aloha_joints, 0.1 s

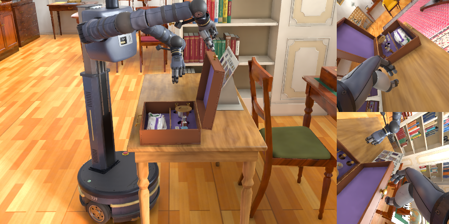R joints 105 23 -93 44 138 -83 -105, 673 -110 399, 38 22 -90, -49 87 0, 49, tips 15 15 125, 24 79 125, 6 79 125, -10 40 66, -22 39 60. L joints 34 49 -51 134 54 -70 10, 376 96 142, 0 0 -100, -53 85 0, 16, tips 15 -32 124, 24 -62 125, 6 -62 125, -10 -40 66, -21 -39 59. Torso joints 700. Base. Camera 1265 -1569 742, -45 80 -39, 88 48 -2
[0.596, 0.861, -0.890, 2.344, 0.938, -1.219, 0.181, 0.16, 0.015, -0.032, 0.124, 0.024, -0.062, 0.125, 0.006, -0.062, 0.125, -0.010, -0.040, 0.066, -0.021, -0.039, 0.059, 1.825, 0.394, -1.631, 0.774, 2.416, -1.441, -1.829, 0.51, 0.015, 0.015, 0.125, 0.024, 0.079, 0.125, 0.006, 0.079, 0.125, -0.010, 0.040, 0.066, -0.022, 0.039, 0.060, 0.700, 0.000, 0.000, 0.000]

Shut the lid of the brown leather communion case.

[0.596, 0.862, -0.890, 2.344, 0.938, -1.219, 0.180, 0.16, 0.015, -0.031, 0.124, 0.024, -0.062, 0.125, 0.006, -0.063, 0.125, -0.010, -0.040, 0.067, -0.021, -0.039, 0.059, 1.819, 0.391, -1.630, 0.769, 2.414, -1.439, -1.833, 0.43, 0.015, 0.019, 0.125, 0.024, 0.076, 0.125, 0.006, 0.076, 0.125, -0.010, 0.041, 0.066, -0.021, 0.039, 0.060, 0.700, 0.000, 0.000, 0.000]
